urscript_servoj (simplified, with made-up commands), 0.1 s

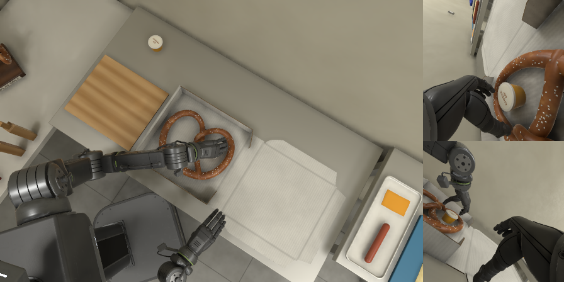R joints 11 36 -63 123 -33 -41 63, 405 4 113, 51 32 -80, 68 42 60, 81, tips 13 -11 103, 18 89 104, 3 90 105, -11 90 102, -24 88 86. L joints -2 16 -9 113 -2 -64 -21, 492 252 61, 24 47 -85, -89 46 0, 67, tips 13 1 105, 18 -79 106, 4 -79 105, -11 -79 102, -24 -80 90. Torso joints 814. Base. Camera 425 57 1153, 6 19 -98, 95 -31 0
right: servoj([0.1933, 0.6272, -1.0946, 2.1554, -0.5774, -0.7217, 1.0924])
right: rq_move(0)
right: set_thumb([0.013, -0.011, 0.103])
right: set_index([0.018, 0.089, 0.104])
right: set_middle([0.003, 0.090, 0.105])
right: set_ring([-0.011, 0.090, 0.102])
right: set_little([-0.024, 0.088, 0.086])
left: servoj([-0.0336, 0.2870, -0.1658, 1.9683, -0.0401, -1.1113, -0.3666])
left: rq_move(43)
left: set_thumb([0.013, 0.001, 0.105])
left: set_index([0.018, -0.079, 0.106])
left: set_middle([0.004, -0.079, 0.105])
left: set_ring([-0.011, -0.079, 0.102])
left: set_little([-0.024, -0.080, 0.090])
set_torso([0.814])
set_base([0.000, 0.000, 0.0000])

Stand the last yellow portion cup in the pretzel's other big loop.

right: servoj([0.1937, 0.6273, -1.0948, 2.1565, -0.5764, -0.7230, 1.0915])
right: set_thumb([0.012, -0.011, 0.103])
left: servoj([-0.0696, 0.3774, -0.0325, 2.0380, 0.0914, -1.1540, -0.4045])
left: set_thumb([0.013, 0.001, 0.104])
left: set_index([0.018, -0.078, 0.106])
set_base([0.000, 0.000, 0.0001])
